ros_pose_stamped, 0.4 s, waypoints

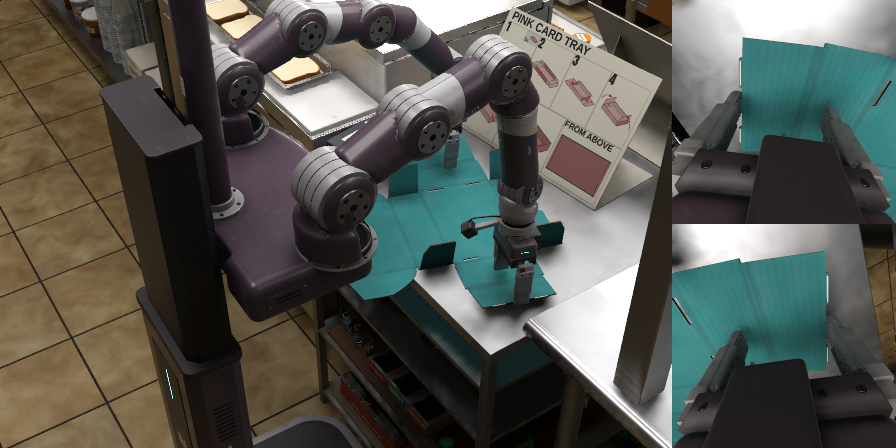R 438 -183 30, -2 -3 -100, -30 -95 4, 94. L 579 242 30, 1 4 -100, -30 -95 -4, 94. Base. Camera -469 -1185 1287, 36 68 -64, 86 -50 -4
right_pose: {position: {x: 0.4382, y: -0.1828, z: 0.0297}, orientation: {x: 0.989, y: -0.150, z: -0.008, w: 0.018}}
right_gripper: {position: 0.0940}
left_pose: {position: {x: 0.5790, y: 0.2425, z: 0.0298}, orientation: {x: -0.988, y: 0.154, z: -0.003, w: 0.021}}
left_gripper: {position: 0.0940}
base: {forward: 0.0000, left: 0.0000, turn_left: 0.000}

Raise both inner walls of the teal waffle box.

right_pose: {position: {x: 0.4366, y: -0.1942, z: 0.0187}, orientation: {x: 0.988, y: -0.151, z: 0.001, w: -0.032}}
left_pose: {position: {x: 0.5821, y: 0.2512, z: 0.0185}, orientation: {x: -0.988, y: 0.154, z: 0.003, w: -0.032}}
base: {forward: 0.0000, left: 0.0001, turn_left: 0.000}
